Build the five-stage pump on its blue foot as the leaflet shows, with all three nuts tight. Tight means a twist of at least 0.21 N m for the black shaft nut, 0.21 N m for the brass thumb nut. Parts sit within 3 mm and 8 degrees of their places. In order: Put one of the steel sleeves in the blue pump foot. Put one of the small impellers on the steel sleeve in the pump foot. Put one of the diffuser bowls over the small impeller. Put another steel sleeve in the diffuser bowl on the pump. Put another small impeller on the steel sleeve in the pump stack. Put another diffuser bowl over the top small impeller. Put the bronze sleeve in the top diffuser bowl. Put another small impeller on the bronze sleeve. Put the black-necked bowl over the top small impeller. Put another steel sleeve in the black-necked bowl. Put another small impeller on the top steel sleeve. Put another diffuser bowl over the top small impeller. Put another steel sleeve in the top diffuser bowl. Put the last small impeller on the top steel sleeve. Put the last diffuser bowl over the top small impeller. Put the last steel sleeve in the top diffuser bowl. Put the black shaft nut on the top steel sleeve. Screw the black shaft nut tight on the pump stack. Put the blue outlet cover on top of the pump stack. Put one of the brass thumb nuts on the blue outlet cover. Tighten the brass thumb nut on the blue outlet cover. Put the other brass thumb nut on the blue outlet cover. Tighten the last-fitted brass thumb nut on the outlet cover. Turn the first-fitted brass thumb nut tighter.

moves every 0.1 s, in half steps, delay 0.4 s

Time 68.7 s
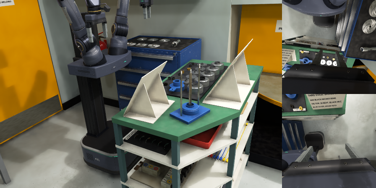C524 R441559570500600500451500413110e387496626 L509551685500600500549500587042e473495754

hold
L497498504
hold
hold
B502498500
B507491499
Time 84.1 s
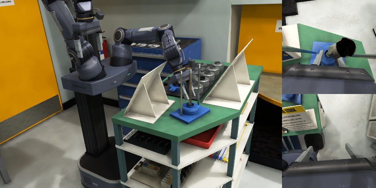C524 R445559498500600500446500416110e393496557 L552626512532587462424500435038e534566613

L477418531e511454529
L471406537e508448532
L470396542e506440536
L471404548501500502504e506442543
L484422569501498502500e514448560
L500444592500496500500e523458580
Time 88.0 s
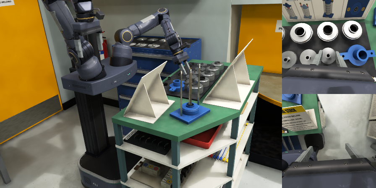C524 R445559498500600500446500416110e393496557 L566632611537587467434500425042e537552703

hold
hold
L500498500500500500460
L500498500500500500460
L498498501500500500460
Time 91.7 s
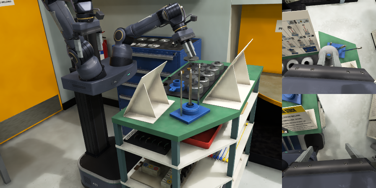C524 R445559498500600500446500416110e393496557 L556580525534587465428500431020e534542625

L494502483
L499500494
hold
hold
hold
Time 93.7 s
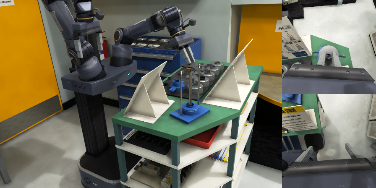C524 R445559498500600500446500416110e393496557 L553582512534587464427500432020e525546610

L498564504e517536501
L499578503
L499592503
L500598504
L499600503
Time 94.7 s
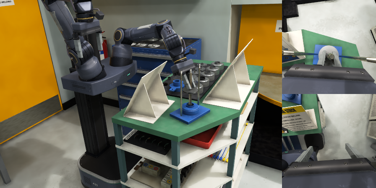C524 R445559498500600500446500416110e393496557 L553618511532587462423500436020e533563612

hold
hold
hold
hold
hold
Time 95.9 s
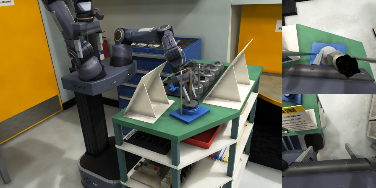C524 R445559498500600500446500416110e393496557 L553627511532587462423500436038e533565613

L477398550500498500524e506440541
L497418568501492502500
L521440588503486501500
L543470600502480499500e523468580
L555500605500476500500e524482581
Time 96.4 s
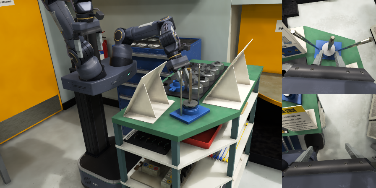C524 R445559498500600500446500416110e393496557 L547604520532586461424500436038e536551622

L558528601501476502500e525498579
L555546593501480502500e522506573
L553560589500482500500e520514567
L548570585500482500500e518520564
L544572579500486500500e517524558
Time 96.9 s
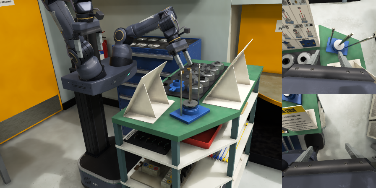C524 R445559498500600500446500416110e393496557 L555596543538586467434500425062e541543642

L542574575502490499500e515526554
L532562560e511524545
L524552546e509522537
L516534533
L507518519
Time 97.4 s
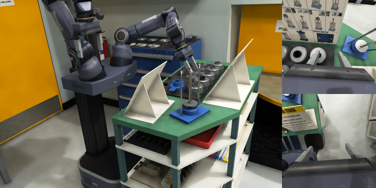C524 R445559498500600500446500416110e393496557 L569614566542587473447500415062e546548659

L503506508
hold
hold
hold
hold
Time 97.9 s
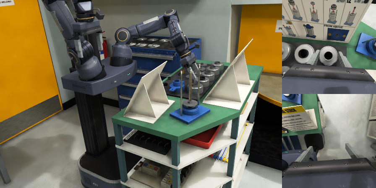C524 R445559498500600500446500416110e393496557 L573623573543587474447500415062e547551664

hold
L498498501
L497498499
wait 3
L497522502498500501500
L497546502
L497556502e509534495
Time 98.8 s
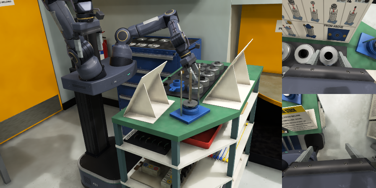C524 R445559498500600500446500416110e393496557 L573623573543587474447501415062e547551664

L497548502e507532493
L497528502e505522497
L498508501
hold
L498498501500500500460
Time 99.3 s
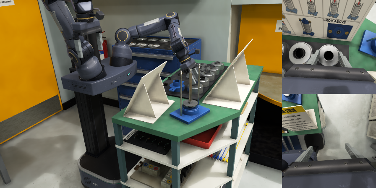C524 R445559498500600500446500416110e393496557 L573633573542587473447500415062e549557663

L498498501500500500460
L498498501500500500460
L498498501500500500460
L498498501500500500460
hold
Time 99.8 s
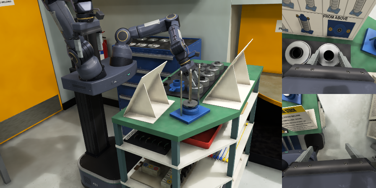C524 R445559498500600500446500416110e393496557 L573634573542587473447500415052e549558663

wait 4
L498472501
L499440498
L498408489500502500500e489456505
L496392482500504500500e487456498
L491388463499510498500e486458485
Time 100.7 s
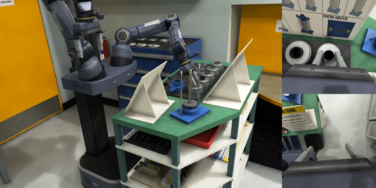C524 R445559498500600500446500416110e393496557 L573631573542587474447500415041e549557663

L487392449499516498500e485462472
L485396438499518498500e486470459
L485400438500518500500e488476454
L484400437500516500500e486478450
L484402437499516498500
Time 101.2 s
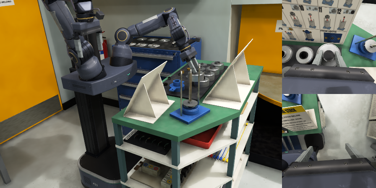C524 R445559498500600500446500416110e393496557 L571605564540587470440500420041e545546661

L482404433499518498500
L477408429499518498500
L466426422499516498500e474492420
L453446416499512498500
L441472412
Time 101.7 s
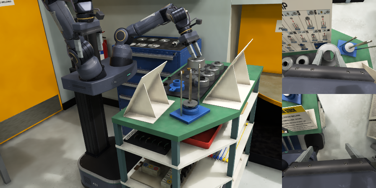C524 R445559498500600500446500416110e393496557 L567583549535587465429500429041e541539647

L436490415
L442504430
L454506448e472514444
L468504468
L482502483
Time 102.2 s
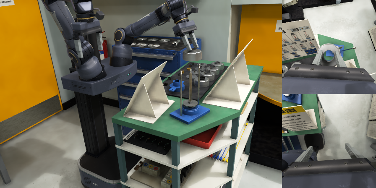C524 R445559498500600500446500416110e393496557 L554572525532587462424500436041e532538625

hold
hold
hold
hold
hold
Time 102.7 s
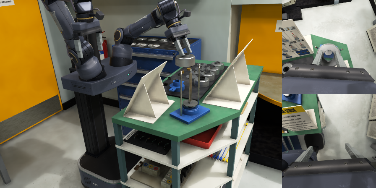C524 R445559498500600500446500416110e393496557 L548573518532587462424500435041e527540616

hold
L499496506
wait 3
L514504484
L528514469498500501500
L528546469
L519574481
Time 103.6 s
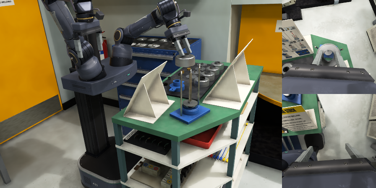C524 R445559498500600500446500416110e393496557 L548573518532587462424500435041e527540617

L509594492
L501596502e526548505
L499602506
L498602504
L499598503
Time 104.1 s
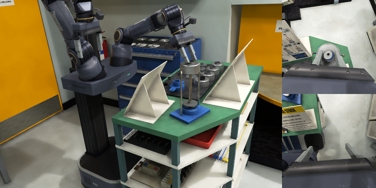C524 R445559498500600500446500416110e393496557 L553585511532587462424500435041e527547611

L498596504e513552499
L499586506e511548498
L499572506
L498546504
L498528504500502500517
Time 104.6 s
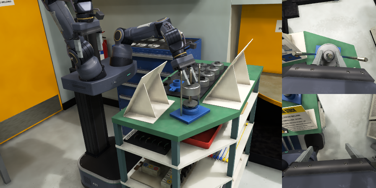C524 R445559498500600500446500416110e393496557 L553612511532587462424500435041e532560612

L499512503
L499502503500500500500
L499498503
hold
hold
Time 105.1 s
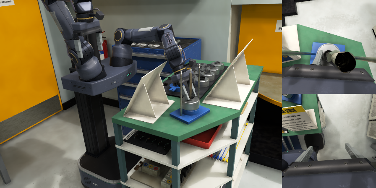C524 R445559498500600500446500416110e393496557 L553627512532587461423500436041e533566612

hold
hold
L493474511
L484448519
L477420531e512454530
L471410537e510448536
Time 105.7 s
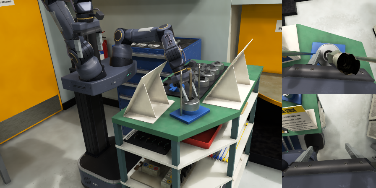C524 R445559498500600500446500416110e393496557 L553627512532587462423500436058e533566612

L470402540e506442536
L469402545500498500485e504440537
L474410561500492500500
L480426578500486500500
L488444599500480500500
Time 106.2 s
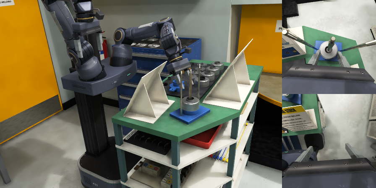C524 R445559498500600500446500416110e393496557 L548608518532586461423500436058e535553619

L494464607500474500500e508452577
L496474615499470498500e506456581
L496480615499470498500e500458580
L497486617499468498500e496460580
L498496619500468500500e492464578
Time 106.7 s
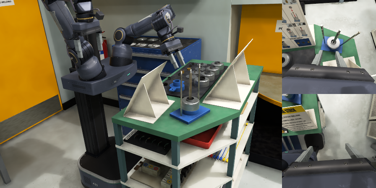C524 R445559498500600500446500416110e393496557 L543591539538586465433500426043e537538636

L497508617500468500500e489468577
L498520614501470497500e488472571
L497532610501472497500e487478567
L496542608502474499500e487484562
L497552605500474500500e488490557
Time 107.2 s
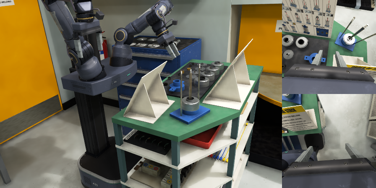C524 R445559498500600500446500416110e393496557 L543588568547585476455499411043e536528657

L496558604499474498500e490494549
L496558599501474497500e493498542
L494560597502476499500e494504536
L495564595502476499500e499508533
L495566590499478498500e506516529
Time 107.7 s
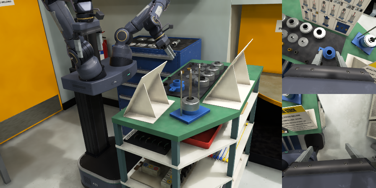C524 R445559498500600500446500416110e393496557 L542600595553584487477499403043e532524673

L494572581500486500500e514528527
L497576570e520540525
L497570556e523544521
L495554541e521540515
L495534526
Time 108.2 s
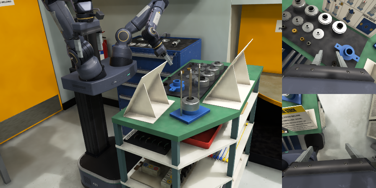C524 R445559498500600500446500416110e393496557 L541619621556583498496500400043e533527682

L498520515
L500508507
hold
hold
hold
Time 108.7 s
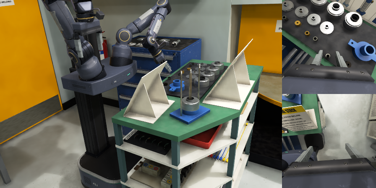C524 R445559498500600500446500416110e393496557 L541630628556583498496500400043e537535686

hold
hold
L499500498
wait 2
L498498501
hold
L497502499
L496522500
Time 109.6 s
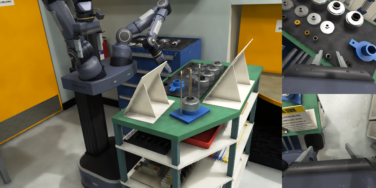C524 R445559498500600500446500416110e393496557 L541630628556583498496500400043e538536685

L497544502
L499552503
L498548501e526560489
L497528502e515540493
hold
hold
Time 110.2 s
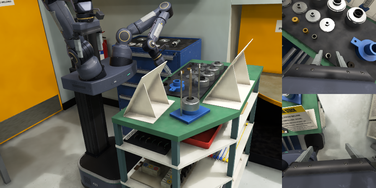C524 R445559498500600500446500416110e393496557 L541638628556583498496500400043e542544683

L498498501499500498460
L498498501499500498460
L498498501500500500460
hold
L500500500500500500460
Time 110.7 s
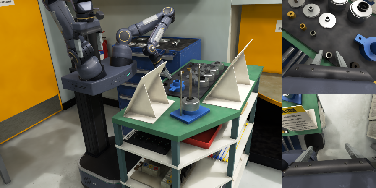C524 R445559498500600500446500416110e393496557 L540642628556583498496500400043e544549682

L498500501
hold
hold
hold
hold
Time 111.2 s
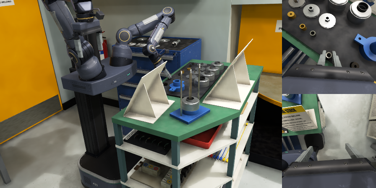C524 R445559498500600500446500416110e393496557 L540642628556583498496500400019e544549682

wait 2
L498474501
L499446498
L504420483500502500500e460420511
L508410467500506500500e453416508
L514414439500516500500e459430495
L519430417500522500500e477458481
L521442405500526500500e494482471
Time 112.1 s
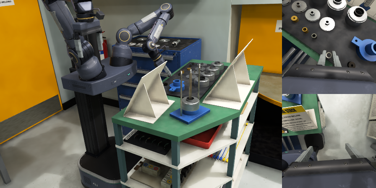C524 R445559498500600500446500416110e393496557 L541632627556583498496500400019e540538684

L522448402500526500500e503492467
L520450403499526498500e508498464
L520450403497524499500e510502463
L522446402499526498500e510504463
L523448404500526500500e510508459
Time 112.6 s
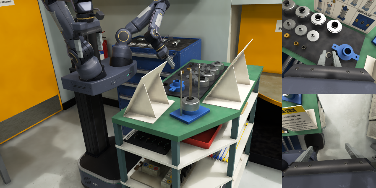C524 R445559498500600500446500416110e393496557 L546613604554583487475501403019e534528678

L522448399500526500500e511512453
L522448399499524498500e512514450
L521448400499526498500e512516448
L521448405497526499500e510516447
L522446402497526499500e508518441
